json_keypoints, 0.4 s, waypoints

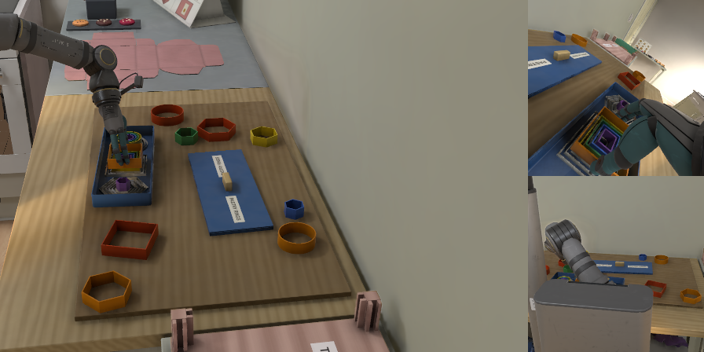R 466 189 915, 21 -2 -98, -5 -100 1, 71, tips 13 -2 104, 18 81 106, 4 81 105. Base. Camera 523 -1226 1661, 16 85 -50, 98 -17 3
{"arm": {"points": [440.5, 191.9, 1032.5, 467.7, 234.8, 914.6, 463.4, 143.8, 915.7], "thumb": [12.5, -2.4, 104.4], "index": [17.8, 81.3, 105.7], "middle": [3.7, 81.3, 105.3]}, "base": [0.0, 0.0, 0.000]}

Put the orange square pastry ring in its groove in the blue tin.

{"arm": {"points": [440.7, 191.2, 1020.0, 467.6, 226.8, 902.2, 464.0, 150.4, 903.1], "thumb": [13.1, 9.6, 105.4], "index": [17.0, 74.3, 106.3], "middle": [3.8, 76.6, 105.0]}}
